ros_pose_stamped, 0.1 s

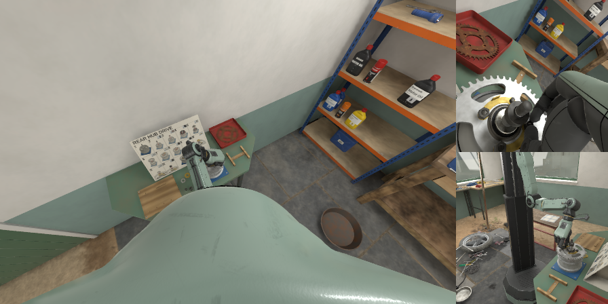R 547 51 146, -3 8 -100, 40 -91 -8, 1, tips 22 41 129, 24 69 131, 8 54 75, -14 52 67. Base. Head -3 58. Camera 98 -4 992, 53 -3 -85, -5 -100 0
pose: {position: {x: 0.5472, y: 0.0511, z: 0.1455}, orientation: {x: -0.978, y: -0.206, z: 0.009, w: 0.041}}
gripper: {position: 0.0008}
thumb: {thumb_x: 0.0222, thumb_y: 0.0415, thumb_z: 0.1293}
index: {index_x: 0.0244, index_y: 0.0686, index_z: 0.1307}
middle: {middle_x: 0.0083, middle_y: 0.0542, middle_z: 0.0753}
ring: {ring_x: -0.0137, ring_y: 0.0522, ring_z: 0.0671}
base: {forward: 0.0000, left: 0.0000, turn_left: 0.000}
head: {pan: -0.055, tilt: 1.013}

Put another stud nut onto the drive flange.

pose: {position: {x: 0.5481, y: 0.0510, z: 0.1454}, orientation: {x: -0.978, y: -0.202, z: 0.009, w: 0.041}}
gripper: {position: 0.0004}
thumb: {thumb_x: 0.0223, thumb_y: 0.0487, thumb_z: 0.1257}
index: {index_x: 0.0253, index_y: 0.0629, index_z: 0.1276}
middle: {middle_x: 0.0084, middle_y: 0.0534, middle_z: 0.0760}
ring: {ring_x: -0.0137, ring_y: 0.0523, ring_z: 0.0672}
base: {forward: 0.0001, left: 0.0000, turn_left: 0.000}
